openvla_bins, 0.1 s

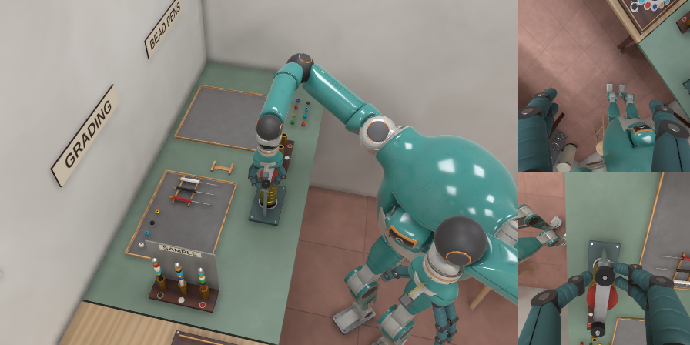R 25 31 1344, -2 66 75, -100 -6 3, 30, tips 0 -24 145, 12 23 147, -12 23 147. L 297 255 815, -2 66 75, -54 -64 54, 126, tips 0 75 145, 12 -74 147, -12 -74 147. Base. Camera 1222, 2 -66 -75

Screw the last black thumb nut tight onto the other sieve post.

128 128 128 129 101 96 61 128 128 128 128 128 128 128 128 128 128 128 128 128 128 128 255 128 128 128 128 128 128 128 128 128 128 128 128
